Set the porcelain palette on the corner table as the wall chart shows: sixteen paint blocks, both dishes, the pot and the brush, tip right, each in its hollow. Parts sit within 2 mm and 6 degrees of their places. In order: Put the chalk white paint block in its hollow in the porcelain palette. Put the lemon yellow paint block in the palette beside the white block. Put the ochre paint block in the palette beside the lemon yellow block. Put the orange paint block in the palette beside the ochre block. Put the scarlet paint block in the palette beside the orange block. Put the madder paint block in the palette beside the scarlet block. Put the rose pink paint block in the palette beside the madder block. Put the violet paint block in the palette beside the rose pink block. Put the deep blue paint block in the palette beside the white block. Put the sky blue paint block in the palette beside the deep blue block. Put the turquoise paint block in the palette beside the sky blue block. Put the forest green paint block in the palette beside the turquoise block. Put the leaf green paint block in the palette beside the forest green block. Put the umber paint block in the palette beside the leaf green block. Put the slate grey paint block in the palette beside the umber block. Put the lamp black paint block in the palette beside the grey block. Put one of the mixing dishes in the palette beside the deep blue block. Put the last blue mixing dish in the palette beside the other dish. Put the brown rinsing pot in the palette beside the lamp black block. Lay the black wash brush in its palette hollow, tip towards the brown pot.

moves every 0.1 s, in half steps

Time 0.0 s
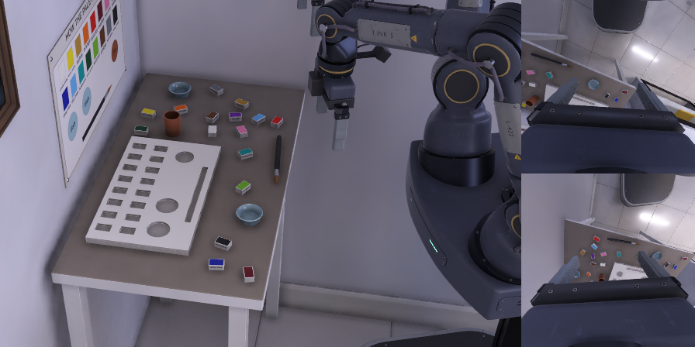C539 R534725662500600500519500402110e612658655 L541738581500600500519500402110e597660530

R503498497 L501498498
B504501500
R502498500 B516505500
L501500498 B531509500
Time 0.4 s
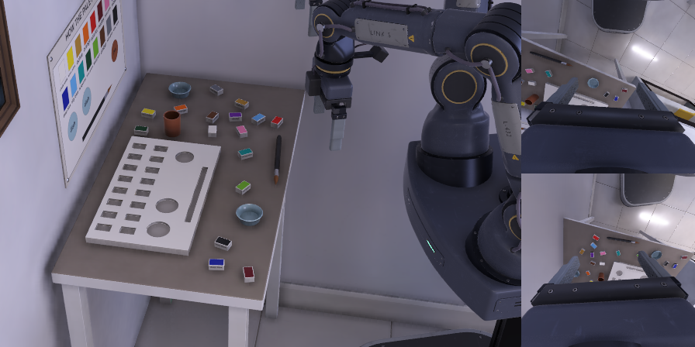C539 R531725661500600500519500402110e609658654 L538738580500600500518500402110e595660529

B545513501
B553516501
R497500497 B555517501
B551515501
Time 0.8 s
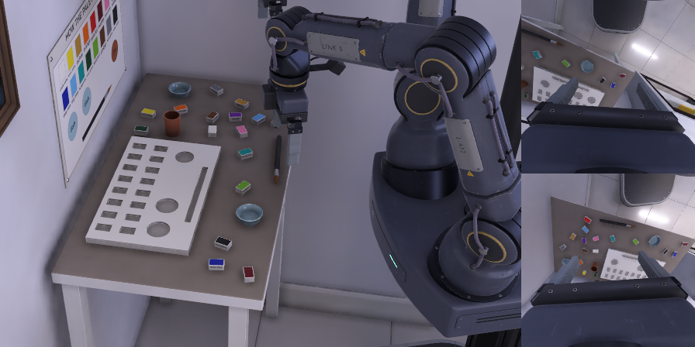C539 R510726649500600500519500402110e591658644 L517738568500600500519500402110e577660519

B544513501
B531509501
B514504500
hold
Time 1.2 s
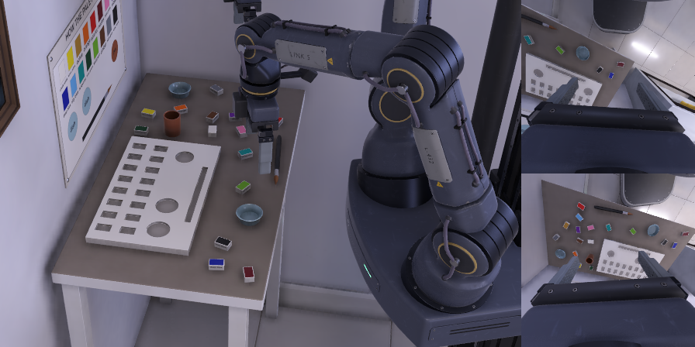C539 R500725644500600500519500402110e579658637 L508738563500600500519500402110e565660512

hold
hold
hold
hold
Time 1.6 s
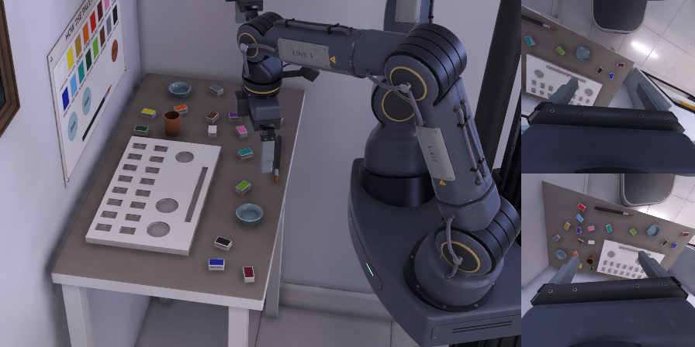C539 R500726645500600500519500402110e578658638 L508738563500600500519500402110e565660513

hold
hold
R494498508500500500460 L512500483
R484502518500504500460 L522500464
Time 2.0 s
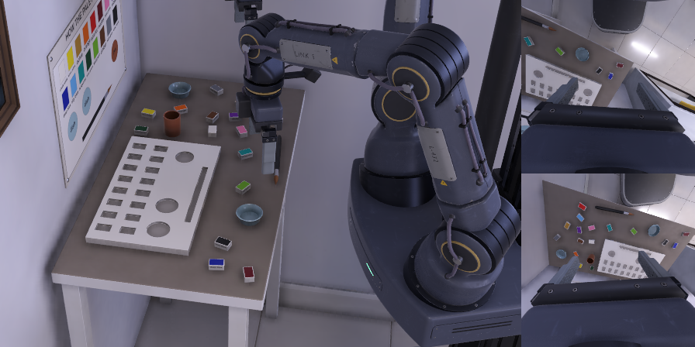C539 R499725646500600500519500402110e578658638 L509739562500600500519500402110e565660512

R469514532500522500460 L535498440
R462532545500542500500 L545498425
R457562550500558500460 L554498410
R458588547502570501460 L559500403
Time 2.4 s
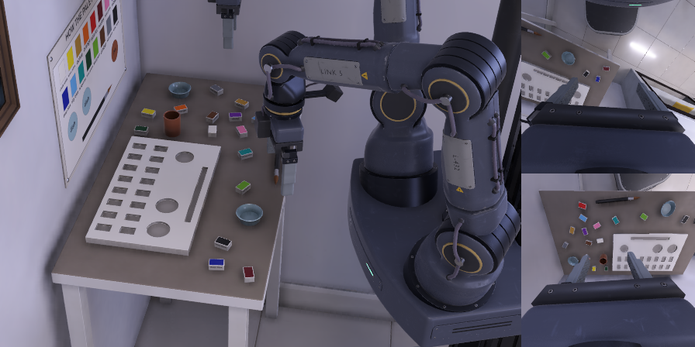C539 R491735655501600499487499401063e568659639 L518738546500600500519500402110e575657501

R463606540502576501462 L561500396
R473608531500574502500 L561498398
R480616526500576502500 L563498396
R484618520500576502500 L563498398
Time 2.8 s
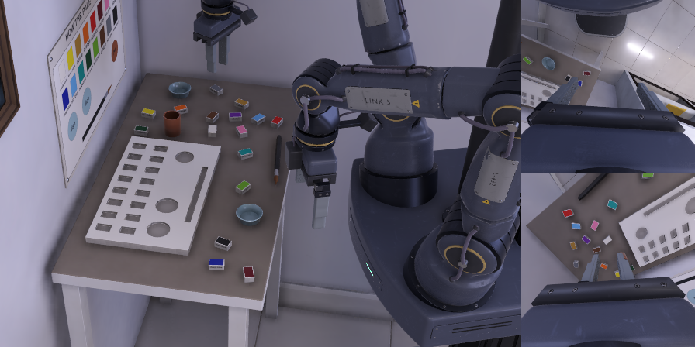C539 R485758662501600500438500421032e554663642 L531738525500600500519500402110e593657488

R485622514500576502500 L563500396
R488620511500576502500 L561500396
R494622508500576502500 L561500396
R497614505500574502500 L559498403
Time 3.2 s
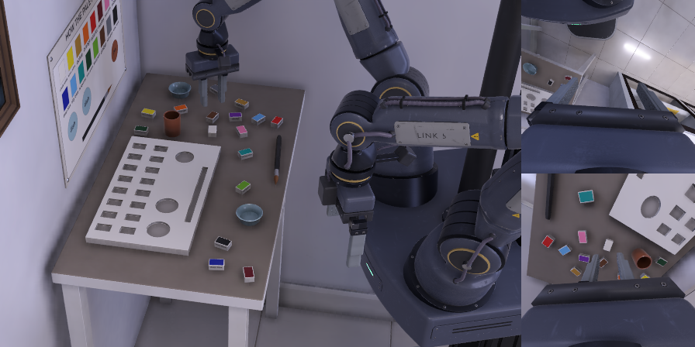C539 R483783664500600500407500464032e539671644 L543739504500600500519501402110e613661479

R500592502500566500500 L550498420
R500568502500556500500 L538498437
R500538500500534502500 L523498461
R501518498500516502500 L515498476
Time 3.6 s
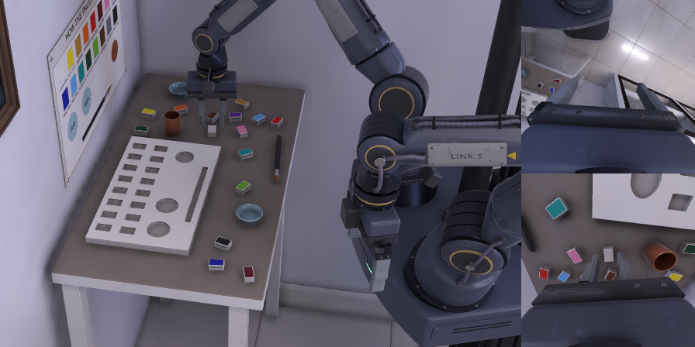C539 R482796665500600500400500497032e529678644 L549738493500600500519500402110e625665478

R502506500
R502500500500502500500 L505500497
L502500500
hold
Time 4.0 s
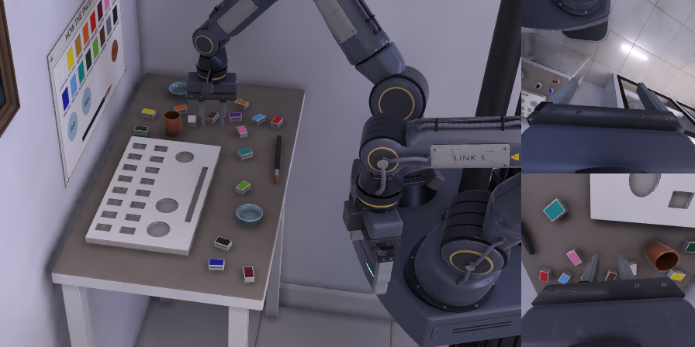C539 R482797664500600500400500499032e529678644 L550739492500600500519500402110e626666478

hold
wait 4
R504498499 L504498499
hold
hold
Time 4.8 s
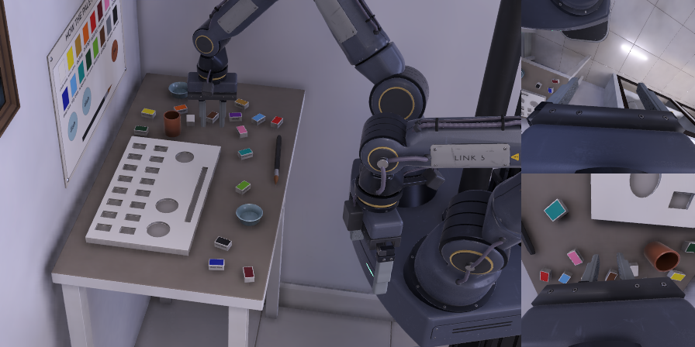C539 R483796664500600500400500499032e529678644 L550738492500600500519500402110e626666478

hold
R500490500
R497482505
R480484519500498500500
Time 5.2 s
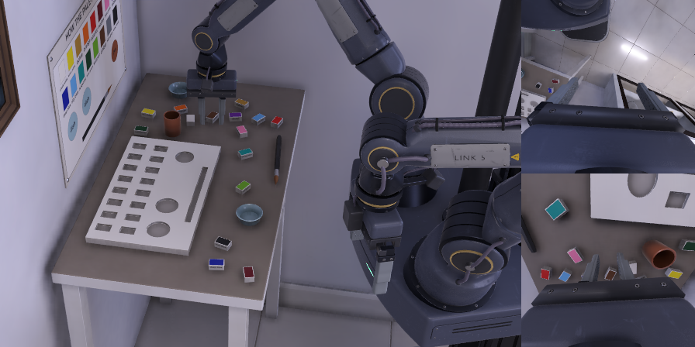C539 R482794665500600500400500499032e530677644 L550738492500600500519500402110e626666478

R464494536
R453500544500496500500
R456502546500494500500
R460502539
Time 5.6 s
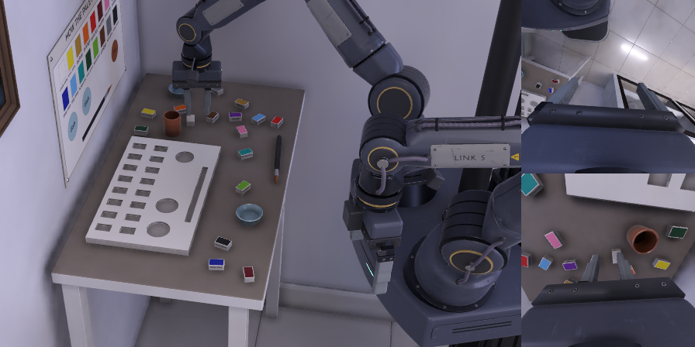C539 R472795674501600499400501495032e525683647 L550738492500600500519500402110e626666478

R468504530500496502500
R483506516
R496506507
hold
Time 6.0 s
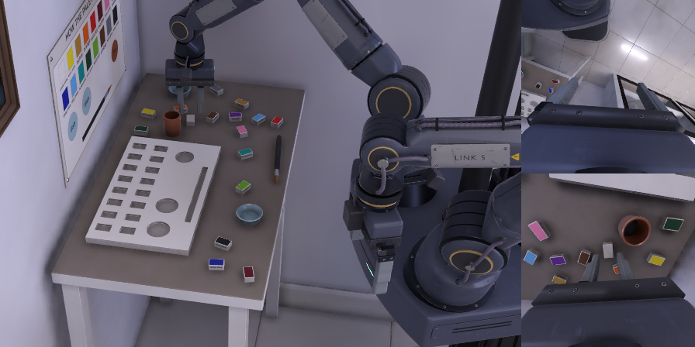C539 R469796677500600500400500494032e522687649 L550738492500600500519500402110e626666477

R502500500
hold
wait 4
R501514496
R500526492
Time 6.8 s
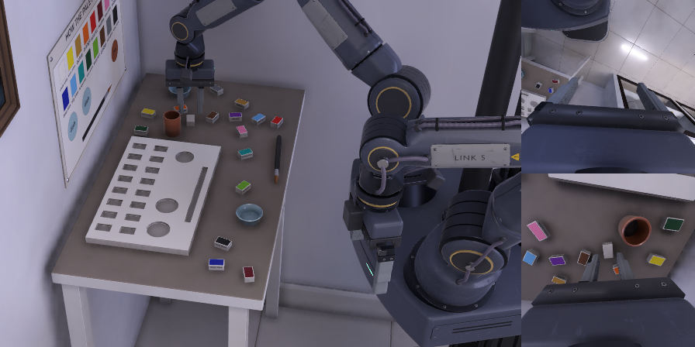C539 R469797677500600500400500494032e522688649 L550738492500600500519500402110e626666478

R501528494
R501514498500500500468
R504506499
R502500500
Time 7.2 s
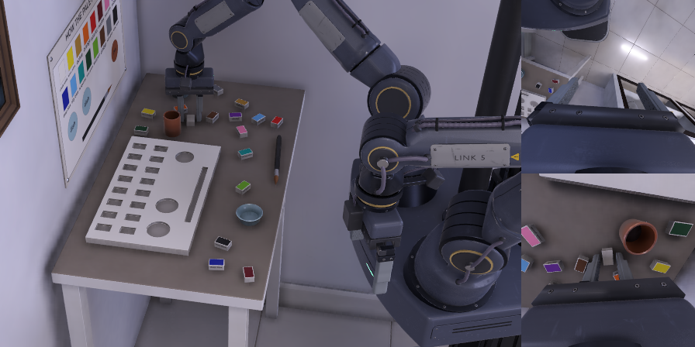C539 R469801676500600499400500494022e520690649 L550738492500600500519500402110e626666477

hold
hold
hold
R502496500
R502486500
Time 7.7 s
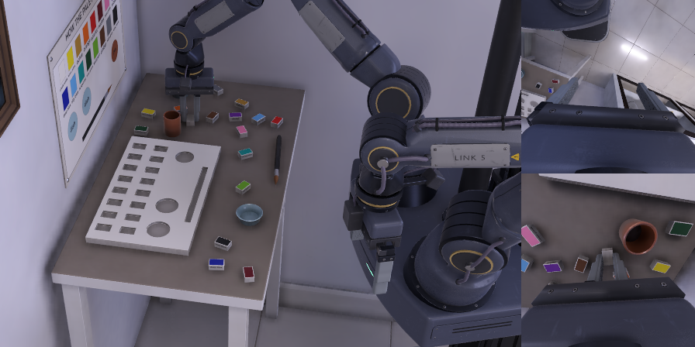C539 R469801676500600499400500494018e520690649 L550738492500600500519500402110e626666477

R502470500500498500500
R502444500502488500500
R500426492500478500500
R488424460500468500500
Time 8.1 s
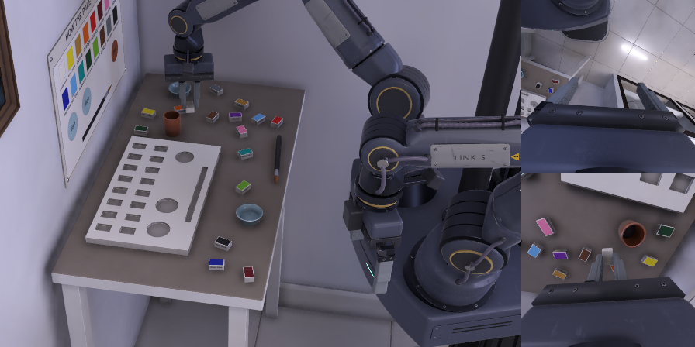C539 R469789675500600500401500484018e524685648 L550738492500600500519500402110e626666478

R473440424500464500500e515470476
R460462395500460500500
R457482383500460500500
R455496375500460500500
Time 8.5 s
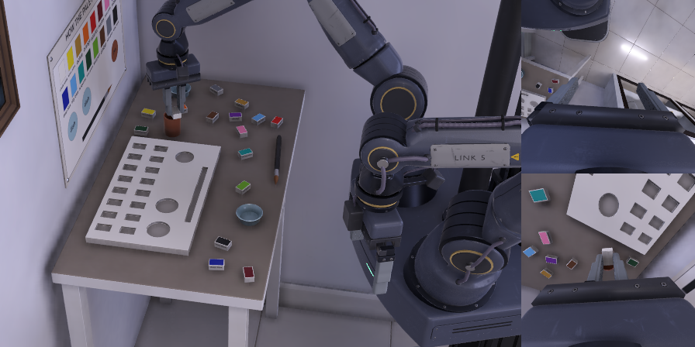C539 R460783654500600500410500457018e525680641 L550738492500600500519500402110e626666478

R455498375500460500500
R456498379500460500500
R456498381498462500500
R454498380498462500500
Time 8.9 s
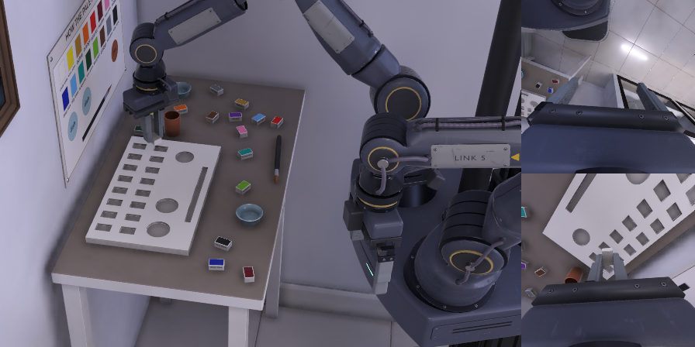C539 R451783629500600500425500433018e518683632 L550738492500600500519500402110e626666477

R454498380500460502500
R455498377505460503500
R456500379509460504500
R456504381511462503500
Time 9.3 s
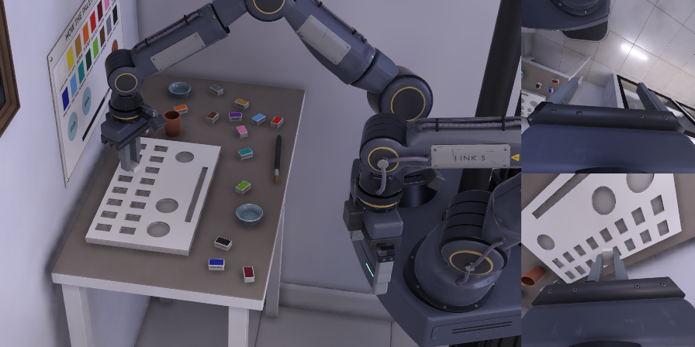C539 R441783604499600504447503415018e511688620 L550738492500600500519500402110e626666477

R453510378511460503500
R454524382511460503500
R459538391511460501500
R472546420513464501500
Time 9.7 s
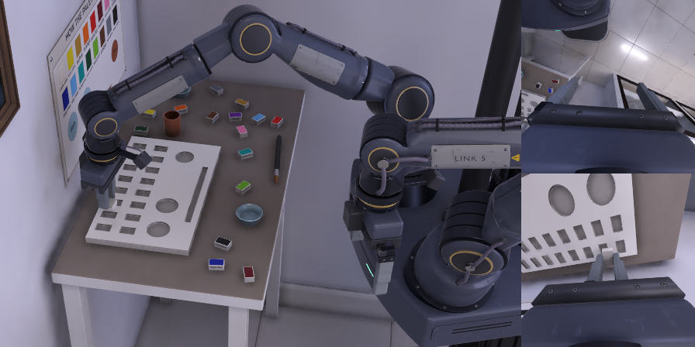C539 R432789580496599511473510404018e503700602 L550738492500600500519500402110e626666477

R485542454511472503500
R494528485507484502500
R500516498504492501500
R500506502
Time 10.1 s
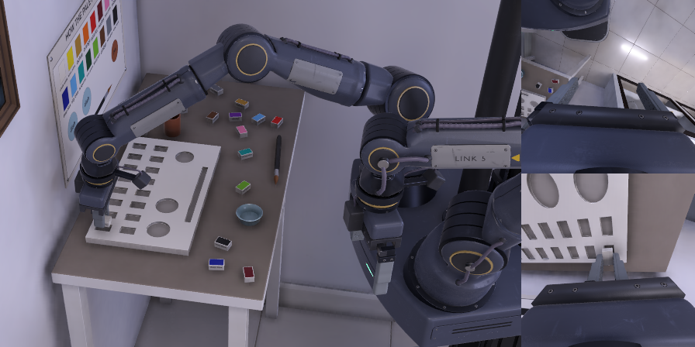C539 R430795577493598516484515402018e501706596 L550738492500600500519500402110e626666477

hold
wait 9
R499508504500500500504
R497514505
R500514500
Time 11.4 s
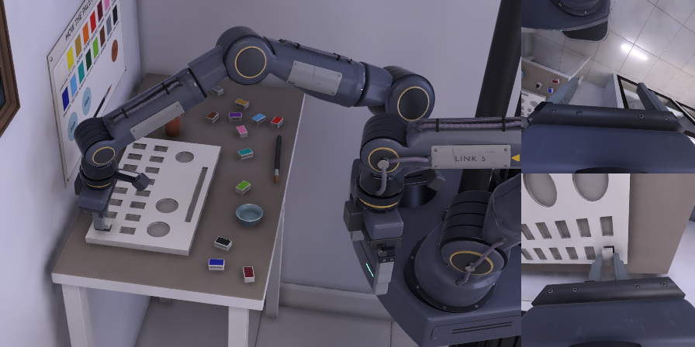C539 R430797577493598516483515403018e500708596 L550738492500600500519500402110e626666477

R505504495496500499500
R507502494489498497500
R504502499480500493500
R500506502477500491500
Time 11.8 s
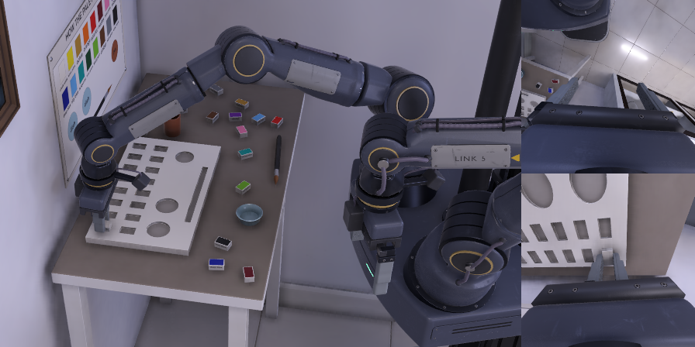C539 R430798577496600509484508402018e500709599 L550738492500600500519500402110e626666477

R500508502482500492514
R500506502488500495500
hold
hold
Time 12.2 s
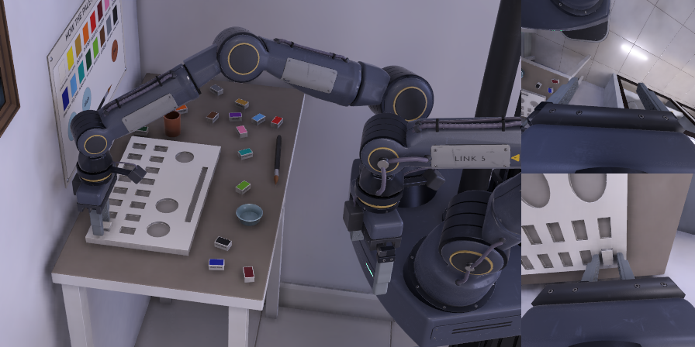C539 R430799577500600500484500401032e498711603 L550738492500600500519500402110e626666477

hold
R500498502
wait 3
R502486501
R503472505
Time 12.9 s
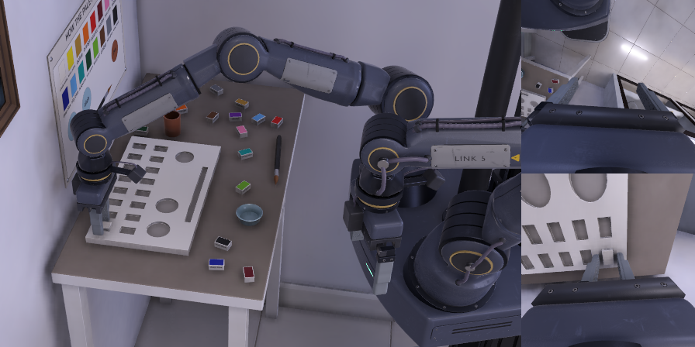C539 R430798577500600500484500401032e498711603 L550738492500600500519500402110e626666477

R506464523
R509464551500502500500
R511476588500506500500
R516488615500506500500e514468575
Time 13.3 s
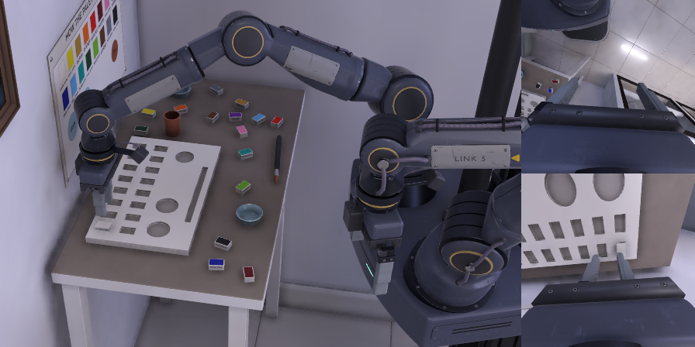C539 R431792586500600500483500402032e501704609 L550738492500600500519500402110e626666477

R518496632500506500500e516474583
R518498632500506500500
R519498627
R519498629500506500500
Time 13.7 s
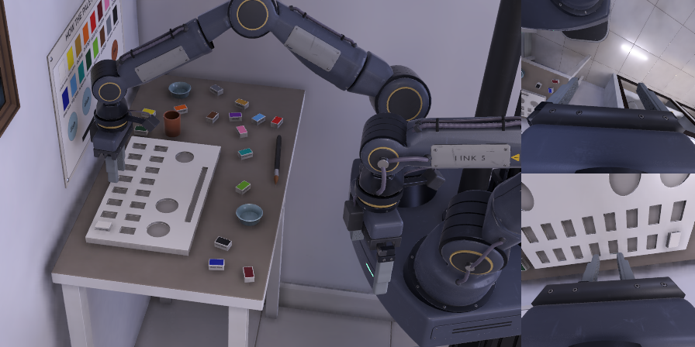C539 R434792613500600500479500402032e504699625 L550738492500600500519500402110e626666477

R520498631500506500500
R518498630500506500500
R518498630502506501500
R517498628503506503500
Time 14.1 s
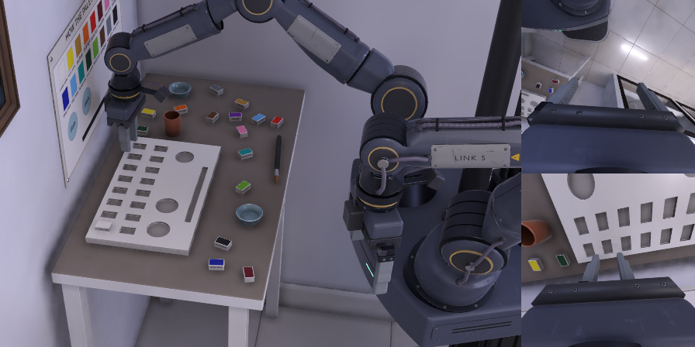C539 R438791640500600500475500403032e509698638 L550738492500600500519500402110e626666477

R518498630501504506500
R518500630501504506500
R519502627501506506500
R518508623503506505500
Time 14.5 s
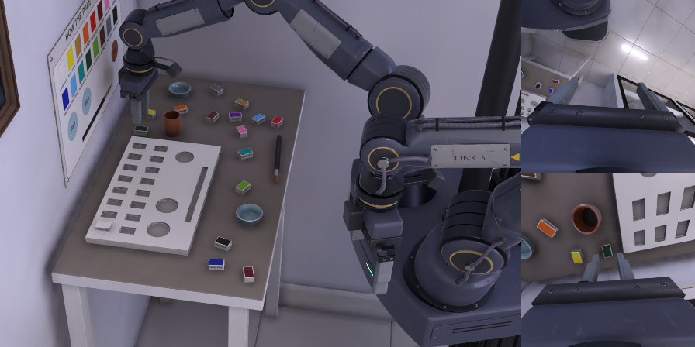C539 R441792667496600501471500404032e513700649 L550738492500600500519500402110e626666477

R515512595503506505500
R510516564501504506500
R506514532
R503512512
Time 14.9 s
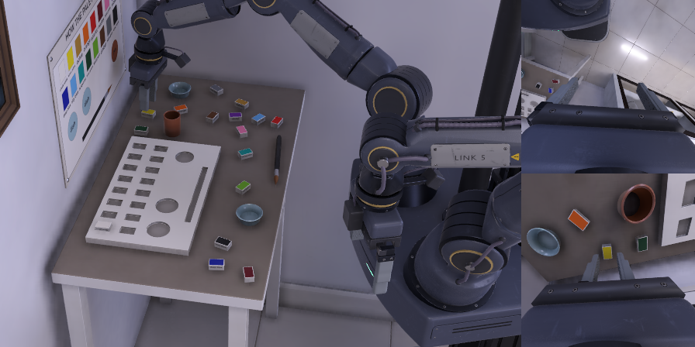C539 R443795682493600502468499405032e515705655 L550738492500600500519500402110e626666477

R501506498502500501500
hold
hold
hold
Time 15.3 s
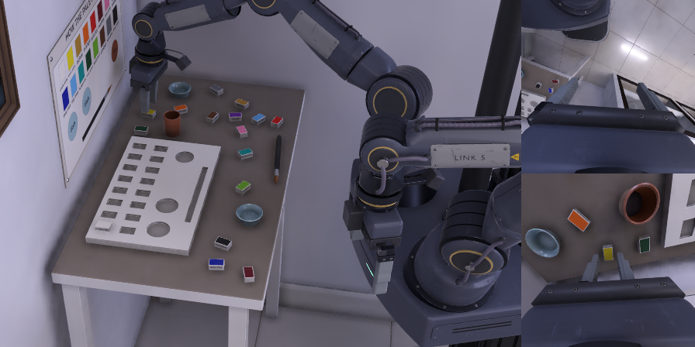C539 R443796682492600503468500405032e515704655 L550738492500600500519500402110e626666477

hold
hold
hold
R501498498
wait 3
R502512500
R502524500
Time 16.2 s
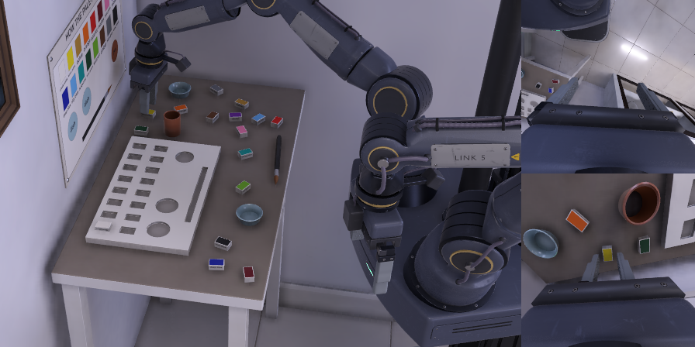C539 R443798681492600503469500405032e514705655 L550738492500600500519500402110e626666477

R502524500
R502514500500500500468
R502506500
hold
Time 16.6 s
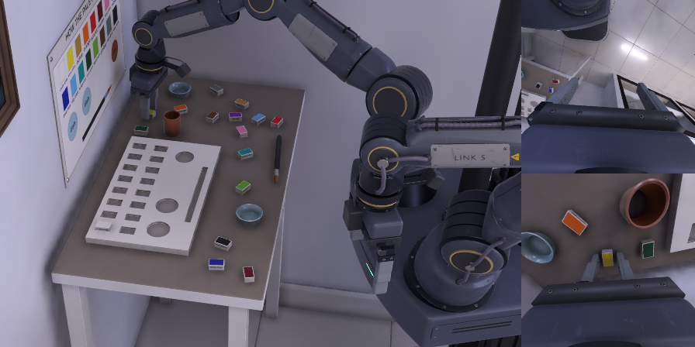C539 R443801681492600503469500405032e514707655 L550738492500600500519500402110e626666477

hold
hold
hold
R501496498
R501484498
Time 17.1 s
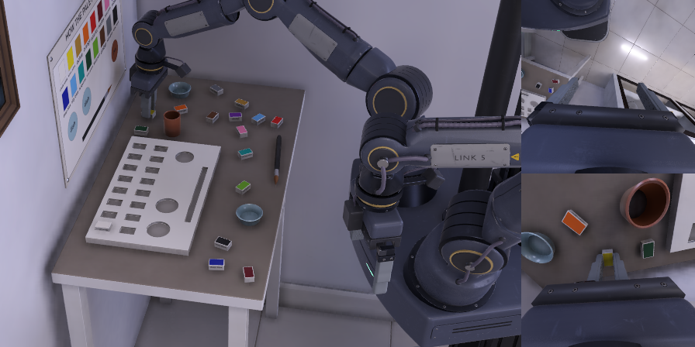C539 R443801681492600503468500405018e514707655 L550738492500600500519500402110e626666477

R501472494
R500458473
R496454443500498498500e506466482
R492458407500494498500
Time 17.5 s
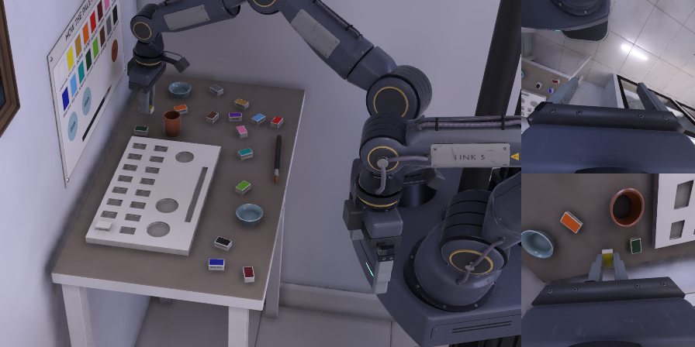C539 R443794676492600503469500405018e515702653 L550738492500600500519500402110e626666477

R488472384499492496500
R486484369499494496500
R486492368499494496500
R488498367499494496500
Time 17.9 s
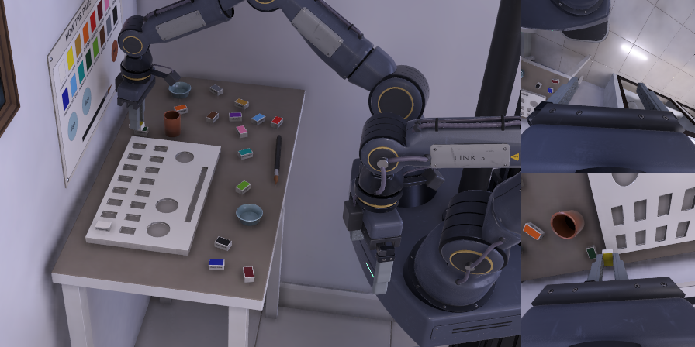C539 R439790651495600502473501404018e512696643 L550738492500600500519500402110e626666478

R487498365500494498500
R486498368502494501500
R486498368507492504500
R486500368510494506500
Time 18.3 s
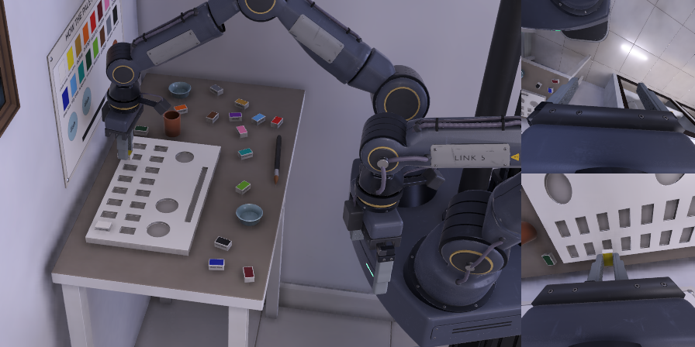C539 R436790623494600504478503402018e508694629 L550738492500600500519500402110e626666477

R486498369510494508500
R486502368510494508500
R487506373512494507500
R490512400512494507500
